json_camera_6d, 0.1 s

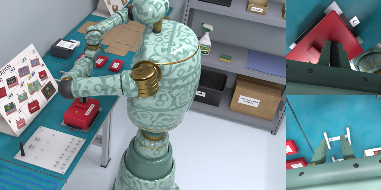R -286 -163 1958, -10 78 62, -30 57 -77, 30. L -307 24 1802, -9 79 61, 94 -14 31, 14. Base. Camera 1226, 10 -79 -61
{"right": {"position": [-0.286, -0.163, 1.958], "rotation": [0.950, 0.259, -0.176, -0.297, 0.567, -0.768], "gripper": 0.030}, "left": {"position": [-0.307, 0.024, 1.802], "rotation": [-0.329, -0.605, 0.726, 0.940, -0.135, 0.314], "gripper": 0.014}, "base": [0.000, 0.000, 0.000]}

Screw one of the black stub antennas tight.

{"right": {"position": [-0.287, -0.163, 1.959], "rotation": [0.950, 0.258, -0.176, -0.297, 0.567, -0.768], "gripper": 0.030}, "left": {"position": [-0.310, 0.024, 1.803], "rotation": [-0.332, -0.603, 0.725, 0.939, -0.137, 0.316], "gripper": 0.007}, "base": [0.000, 0.000, 0.000]}
